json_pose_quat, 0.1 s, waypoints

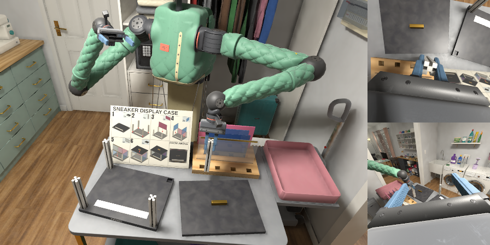R 576 -63 1402, 55 83 -7, 83 -52 20, 110. L 663 419 1041, 38 8 -92, 22 -98 0, 24. Base. Camera 1466 571 1767, -76 -27 -59, -37 93 5
{"right": {"position": [0.576, -0.063, 1.402], "rotation": [0.261, -0.605, -0.413, -0.629], "gripper": 0.110}, "left": {"position": [0.663, 0.419, 1.041], "rotation": [0.021, -0.975, -0.106, -0.195], "gripper": 0.024}, "base": [0.000, 0.000, 0.000]}

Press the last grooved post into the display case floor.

{"right": {"position": [0.575, -0.062, 1.402], "rotation": [0.261, -0.604, -0.413, -0.630]}, "left": {"position": [0.680, 0.391, 1.041], "rotation": [0.020, -0.974, -0.109, -0.197], "gripper": 0.000}}
